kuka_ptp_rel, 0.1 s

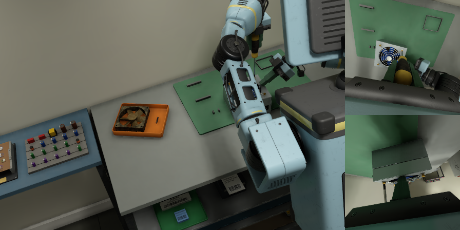R joints 86 25 -69 82 102 -54 -49, 554 22 113, 2 81 -59, -100 2 0, 0. L joints 131 1 -106 46 -65 91 43, 613 38 268, 0 -1 -100, 0 -100 1, 31. Torso joints 442. Base. Camera -572 575 1235, 69 -10 -71, -26 -96 -13

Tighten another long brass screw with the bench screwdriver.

L: PTP_REL {A1 0.51, A2 0.49, A3 -0.87, A4 1.07, A5 0.69, A6 -0.85, A7 13.08}
L: GRIP(0.0)
